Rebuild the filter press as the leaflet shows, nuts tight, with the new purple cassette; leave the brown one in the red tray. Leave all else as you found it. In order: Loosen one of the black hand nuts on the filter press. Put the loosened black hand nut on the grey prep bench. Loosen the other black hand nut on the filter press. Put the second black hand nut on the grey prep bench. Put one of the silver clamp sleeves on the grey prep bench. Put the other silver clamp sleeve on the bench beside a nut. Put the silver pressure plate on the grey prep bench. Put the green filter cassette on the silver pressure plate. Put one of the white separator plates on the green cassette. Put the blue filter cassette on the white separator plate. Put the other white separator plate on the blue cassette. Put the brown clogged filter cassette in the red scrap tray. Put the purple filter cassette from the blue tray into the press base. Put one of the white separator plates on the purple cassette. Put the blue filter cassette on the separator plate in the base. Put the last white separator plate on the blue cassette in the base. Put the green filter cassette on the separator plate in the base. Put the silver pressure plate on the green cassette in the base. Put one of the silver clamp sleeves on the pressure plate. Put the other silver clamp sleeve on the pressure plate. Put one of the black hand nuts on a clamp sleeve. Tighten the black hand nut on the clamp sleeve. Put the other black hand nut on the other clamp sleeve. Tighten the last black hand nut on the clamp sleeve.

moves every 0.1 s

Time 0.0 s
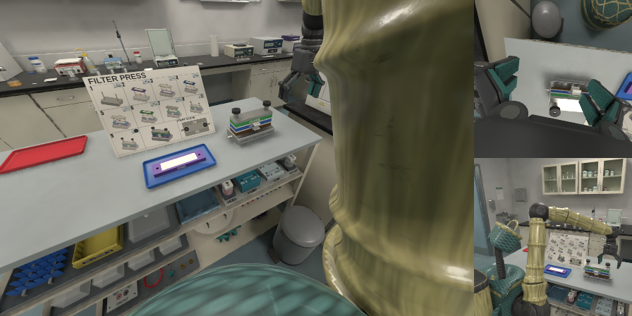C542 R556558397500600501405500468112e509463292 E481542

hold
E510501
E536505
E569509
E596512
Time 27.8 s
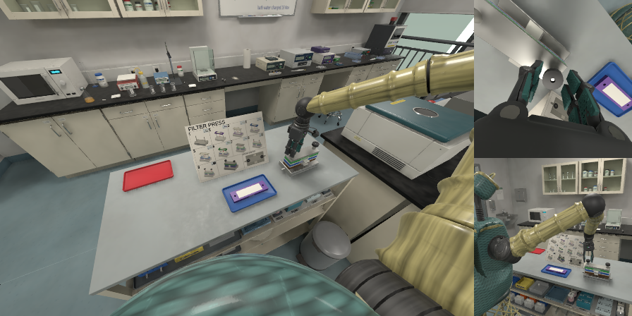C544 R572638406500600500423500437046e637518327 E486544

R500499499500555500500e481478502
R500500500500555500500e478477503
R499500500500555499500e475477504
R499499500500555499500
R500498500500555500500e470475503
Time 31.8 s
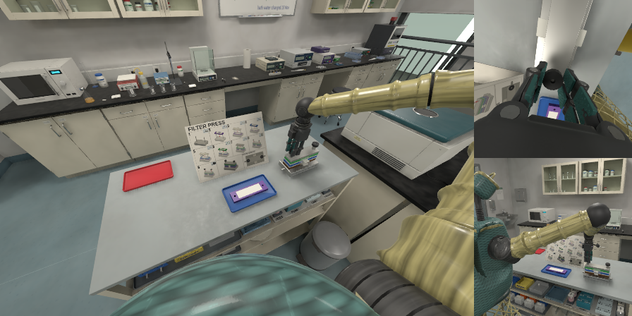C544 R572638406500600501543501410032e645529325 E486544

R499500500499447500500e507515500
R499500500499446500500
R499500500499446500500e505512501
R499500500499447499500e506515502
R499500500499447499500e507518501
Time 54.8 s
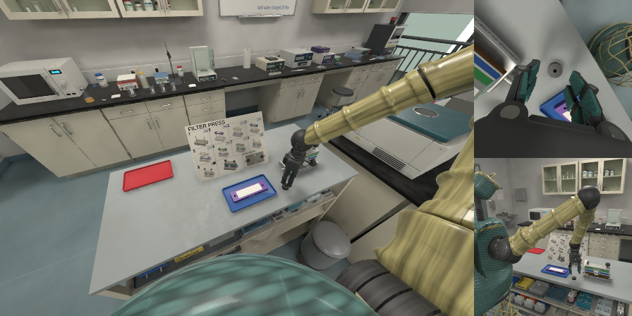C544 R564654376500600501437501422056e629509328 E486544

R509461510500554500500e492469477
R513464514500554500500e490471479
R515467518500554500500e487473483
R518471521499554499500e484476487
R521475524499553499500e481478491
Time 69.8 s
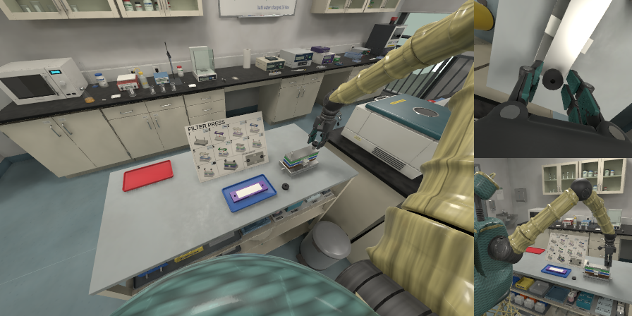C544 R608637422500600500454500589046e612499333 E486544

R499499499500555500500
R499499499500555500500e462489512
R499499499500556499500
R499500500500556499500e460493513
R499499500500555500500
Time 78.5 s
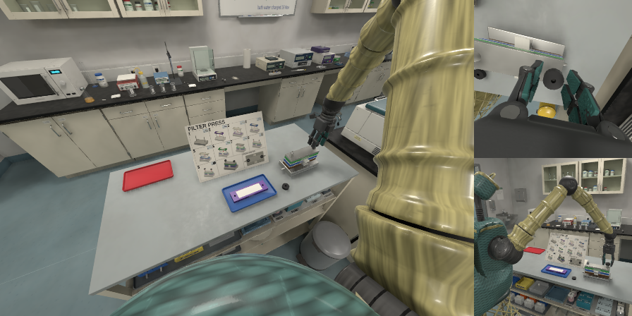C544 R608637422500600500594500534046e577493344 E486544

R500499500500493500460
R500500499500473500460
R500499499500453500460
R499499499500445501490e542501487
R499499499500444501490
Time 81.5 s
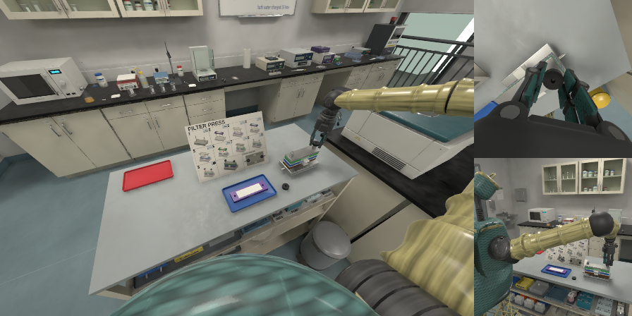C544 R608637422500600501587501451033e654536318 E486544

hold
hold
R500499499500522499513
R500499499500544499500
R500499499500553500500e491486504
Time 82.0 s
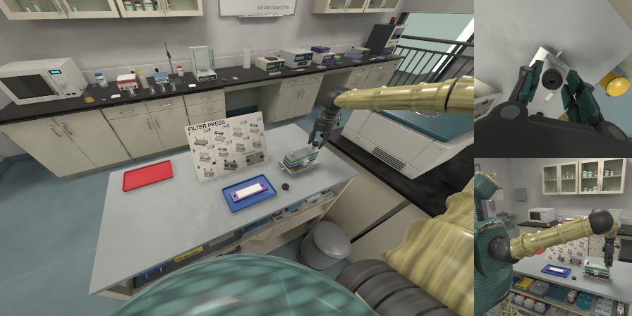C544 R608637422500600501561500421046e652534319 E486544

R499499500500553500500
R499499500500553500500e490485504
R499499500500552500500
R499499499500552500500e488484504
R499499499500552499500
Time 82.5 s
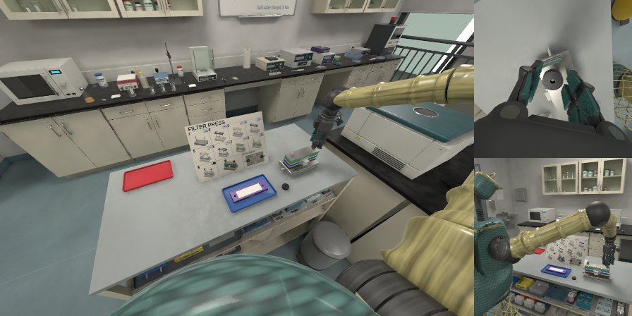C544 R608637422500600500468500405046e647526321 E486544

R499499499500552499500e484481505
R499499500500552500500
R499499500500552500500e482481506
R499499500500552500500
R499499499500552500500e478479507
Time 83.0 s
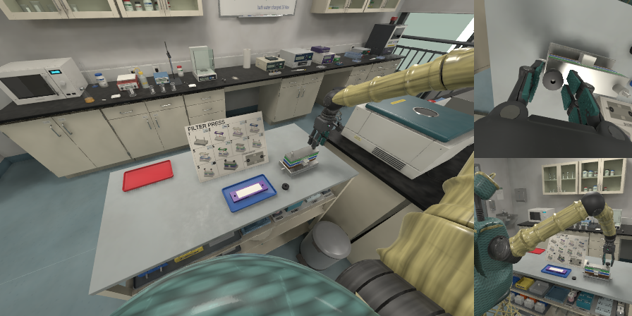C544 R608637422500600500404500473046e637515324 E486544

R499499499500552500500
R499499499500552499500e474479508
R499499500500552499500
R499500500500552500500
R500499500501552500500e469481510
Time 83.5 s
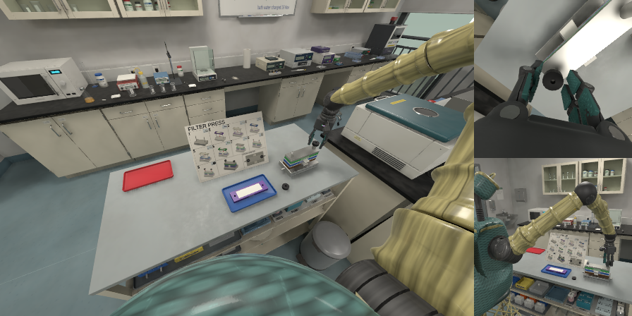C544 R608637422500600500424500565046e622504329 E486544

R500499499500552499500
R499499499500552500500e466484511
R499499500500551500500
R500499499500551499500e465488511
R500499500500552499500
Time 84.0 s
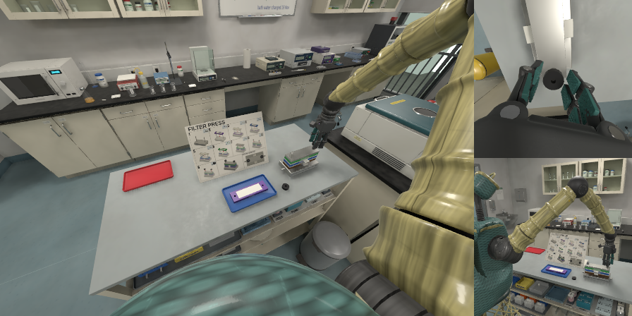C544 R608637422500600500510500599046e604496335 E486544

R499499499500549500500
R499499500500530500500
R499499500500510500500
hold
R500500499
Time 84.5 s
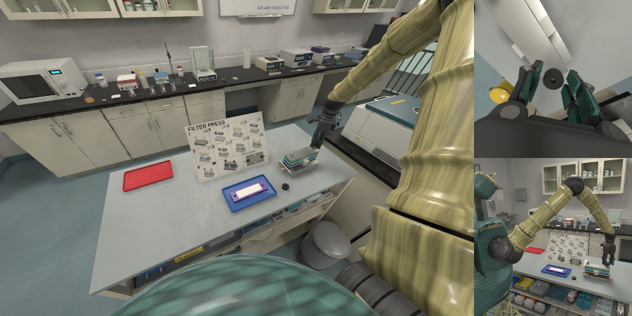C544 R608637422500600500545500589046e594494339 E486544

hold
hold
R498499500
hold
hold
hold
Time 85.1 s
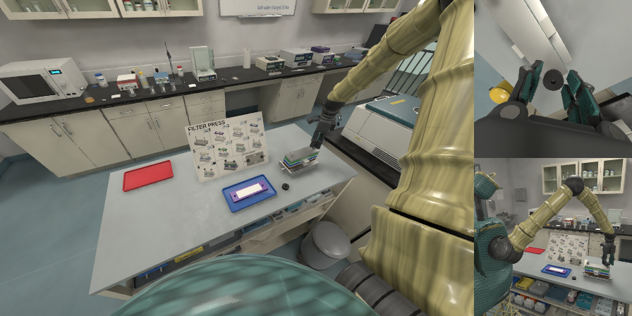C544 R608637422500600500545500589046e594494338 E486544

R499499499500477500460e518503494
R499499499500454500460
R501499499500445500460e541511486
R500500498500444500490
R499500499500444501490
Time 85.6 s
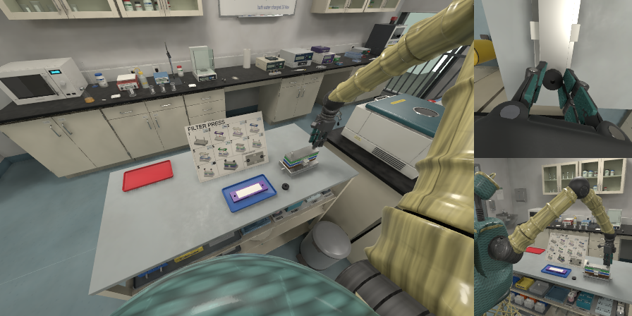C544 R608636422501600500473500596033e609498333 E486544

R499500499500444501490e541518488
R499500500500444501500
R499500500499444501500e539523488
R499500500499444500500
R498500500500444501500e533525490
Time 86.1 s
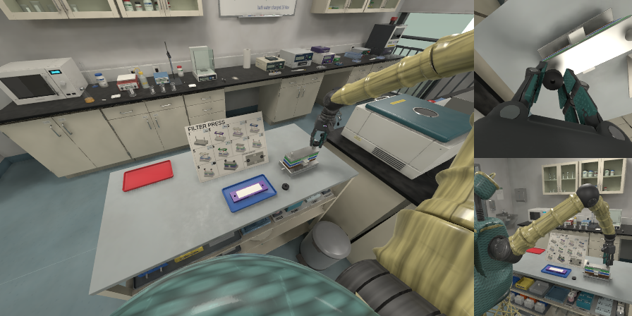C544 R608637422501600500403501525033e628508327 E486544

R498500500500444501500e532526490
R498500500500444500500
R498500500500444501500e526526492
R498499500499444501500
R498499500499444501500e521525494
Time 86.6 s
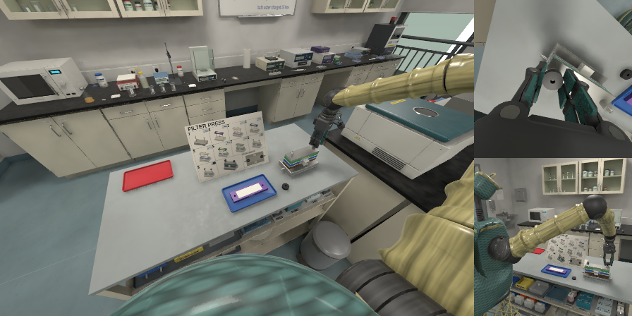C544 R608636422501600500430501429033e642520322 E486544

R498499500499444501500
R497499500499445501500e517522495
R497499500499446501500
R497499499499447501500e513519496
R497500499499447501500
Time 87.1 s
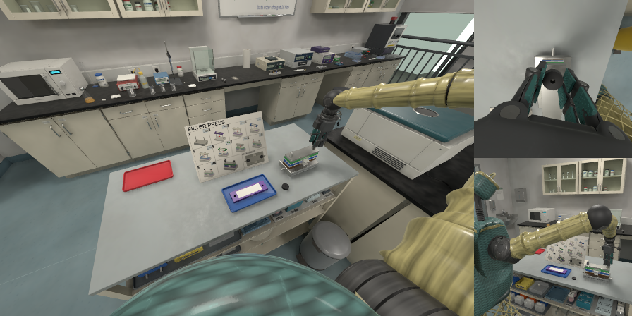C544 R608636422501600501523501403033e650531320 E486544

R497500499499446501500e510517498
R497500499498446500500
R497499499498447500500e507515499
R498500499499447500500
R498500499500447501500e513527496
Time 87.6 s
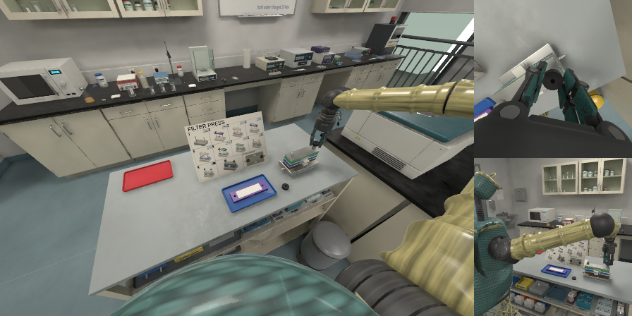C544 R608636422501600500594499467033e654538318 E486544

R498500499499448501500e516537496
R499499498499459501500
R499497498500479501500e506511496
R498495499500494500500
hold
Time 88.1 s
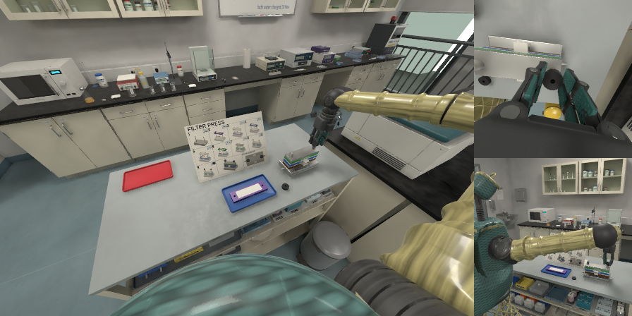C544 R607636422500600500597500524033e658548317 E486544

hold
R498499499
hold
R499496499
R499491499
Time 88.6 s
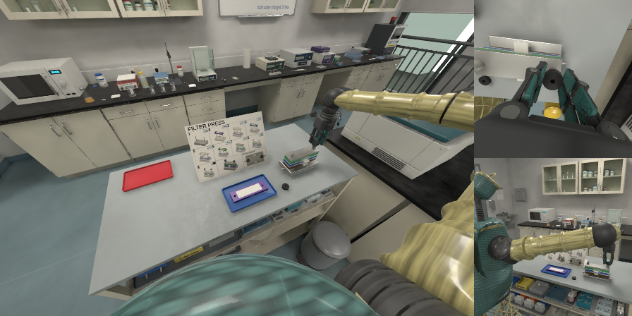C544 R608635422501600500597499524033e659548317 E486544

R507488502500507500500
R522488510500521500500
R534497517500533500500e500502501
R540512520500538500500
R539527519500539499500
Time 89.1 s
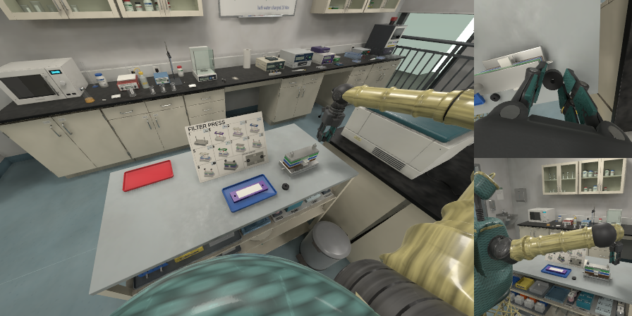C544 R621633428500600500598500482033e659548318 E486544

R532537516501540499500
R524544512501540499500e494510513
R517548508501540499500e493511514
R511549505501538499500e492511515
R504547503501534499500e491511516
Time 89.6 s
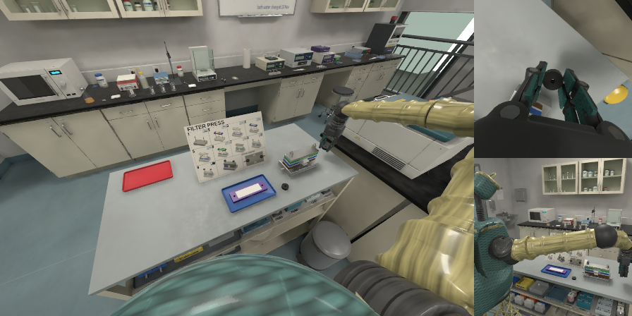C544 R633657434500600499561500421033e653552325 E486544

R500540500501525499500
R498526499501512499500
R497513498501503500500
hold
hold
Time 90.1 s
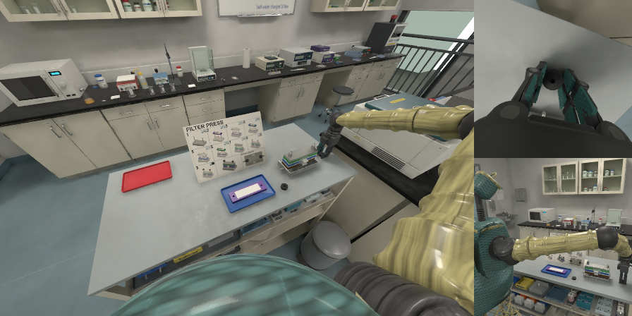C544 R632670434500600500541500409033e649555329 E486544

R498501499500500500515
hold
hold
hold
R500496500
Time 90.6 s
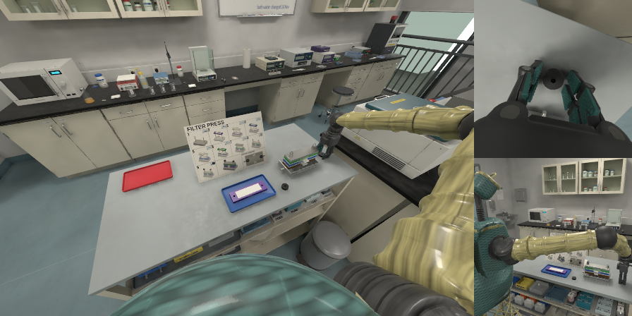C544 R633670434500600500541500409048e651555329 E486544

R500488500
R498476498
R492465495e507491488
R484459492e507487486
R477459489e506486486
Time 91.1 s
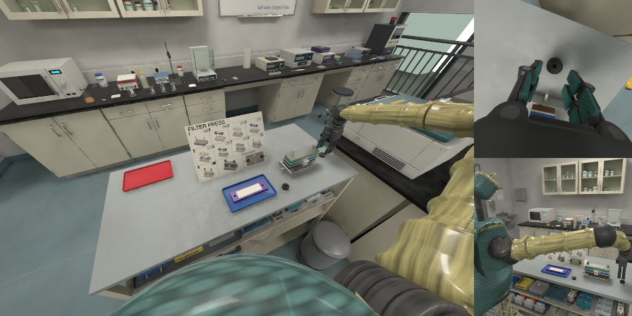C544 R630656433500600501541501409048e654551324 E486544

R472461487e505486487
R469463485e504487489
R467464484e502485490
R466466484e501487492
R469471485e500489494
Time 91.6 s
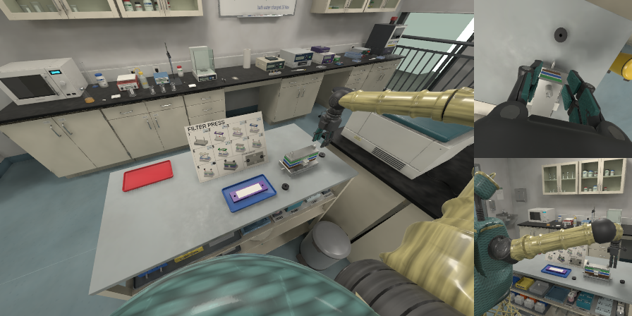C544 R615637425500600501541501409048e657543318 E486544

R476478488e499491496
R484486492e499494498
R493494497e499498500
R498498499
hold
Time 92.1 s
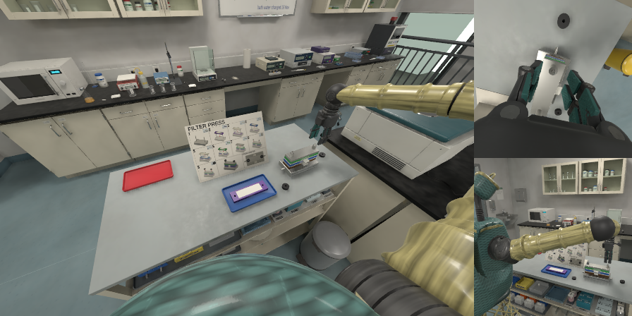C544 R608630422500600500541500409048e657541316 E486544

hold
R499506500500500500494
R499515500
R500522500
R500525500
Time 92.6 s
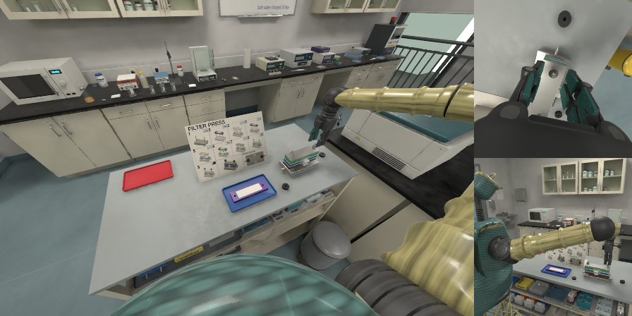C544 R608635422500600500541500409042e656542318 E486544

R499522499
R499516499
R499507500
hold
hold
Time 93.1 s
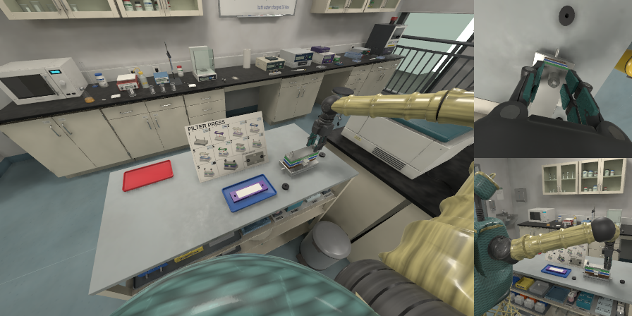C544 R608643422500600500541500409042e655543320 E486544

hold
R500500499500499500460
R500500499500499500460
R499499499500500500461
hold
R499499500
hold
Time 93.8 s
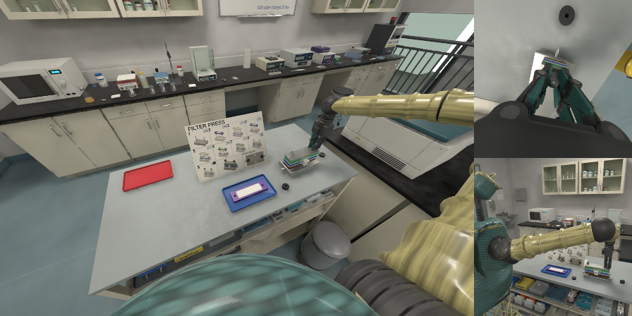C544 R608643422500600500541500409015e655543320 E486544

R499495500e502502499
R499487500e502499497
R499479499e502496495
R499472499e502495494
R504473509
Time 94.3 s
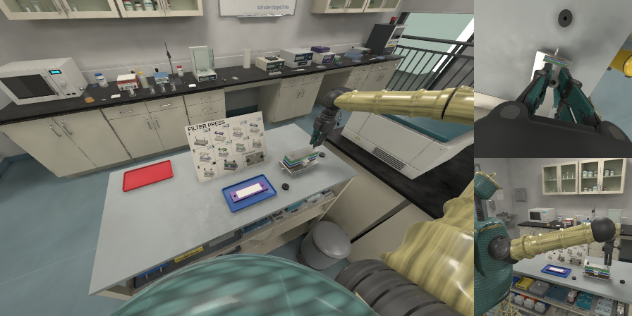C544 R608635422500600501541501409015e657542317 E486544

R512481526
R518496540
R520513545
R520527541e478511533
R518536535501500499500e481518531
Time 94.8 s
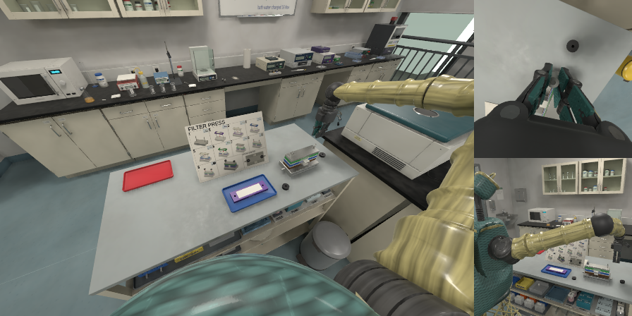C544 R617636441499600499541499409015e647541331 E486544

R514544528e483521528
R510550520e485522524
R506552513e488524520
R503550506e491523516
R501540502e494518511
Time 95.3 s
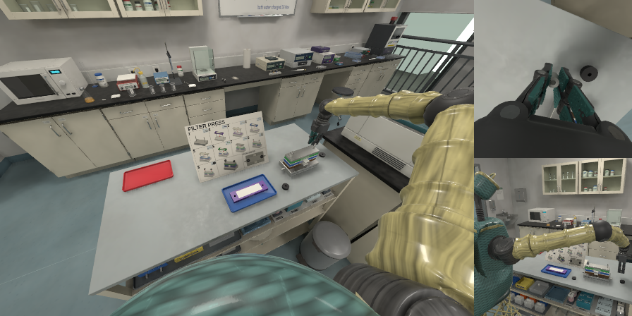C544 R622662451500600499542499409015e638553344 E486544

R500527499
R499514498
hold
hold
hold
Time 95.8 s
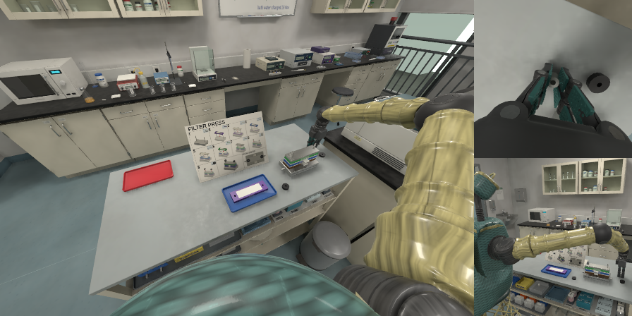C544 R622669451500600500542500409015e637556346 E486544

R500501500500500500524
hold
hold
hold
R499497499
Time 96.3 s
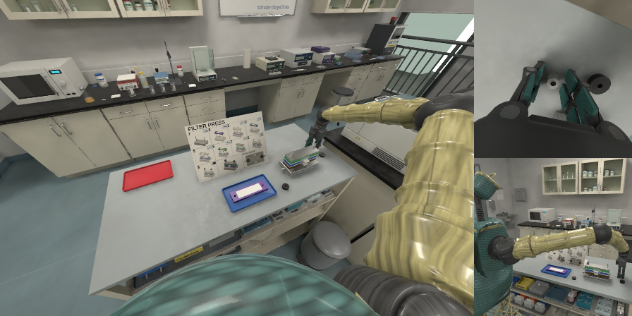C544 R622670451500600500542500409039e637557346 E486544

R499487499
R499475499
R496461497
R493453493e509479485
R486450487e511478482
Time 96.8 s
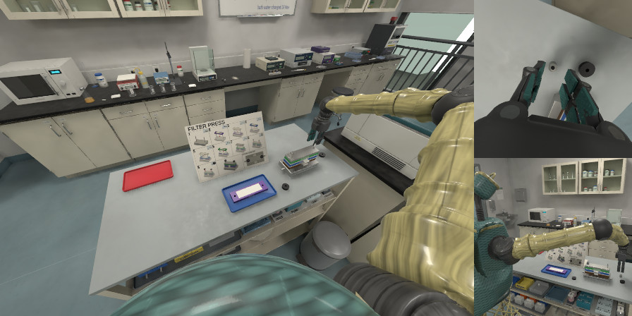C544 R621653449500600501541501409039e640550341 E486544

R479453482e511478481
R473460477
R469466472
R466472468
R463475467e508486483
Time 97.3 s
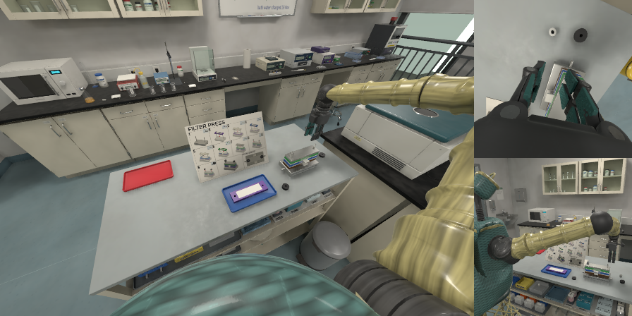C544 R605634436500600501541501409039e646539330 E486544

R462480466e507489485
R461485464e506490487
R460489463e504490489
R460492463e502491492
R459496464e500491494
